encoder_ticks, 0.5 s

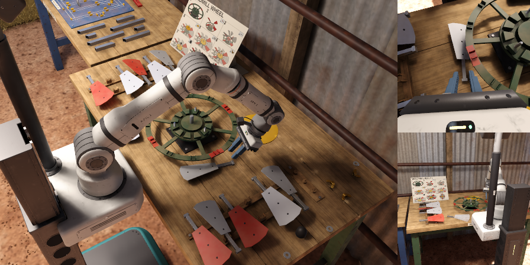R joints 14 50 86 3 78 -2, 540 -110 76, -53 18 -83, 25 97 5, 24. Torso joints 564. Base. Camera -102 -830 1202, 38 57 -73, 84 -53 2
2208,2621,3022,2078,2936,2027,24,564,0,0,2048

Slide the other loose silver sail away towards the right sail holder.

2210,2621,3048,2084,2907,2024,24,564,0,0,2048
